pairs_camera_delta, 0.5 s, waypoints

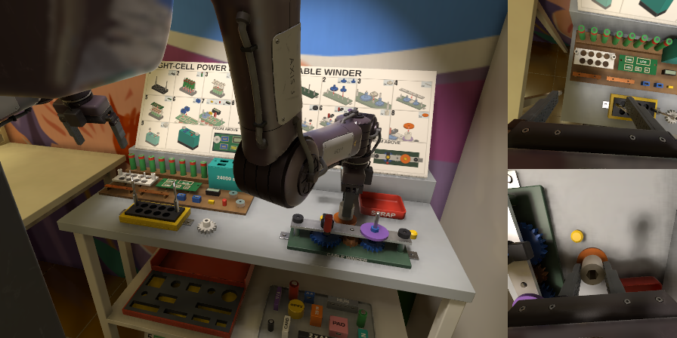R 232 97 777, -1 90 43, 24 -42 88, 35. L -382 -70 774, 6 70 71, 98 9 -17, 110. Base. Camera 457, 1 -90 -43

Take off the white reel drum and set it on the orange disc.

R: position x=+0 y=+4 z=+2 rotation rx=+0.1 ry=+0.0 rz=-0.1 grip=+35 | L: position x=+0 y=+0 z=+0 | base forward=+0 left=+0 turn_left=+0.0
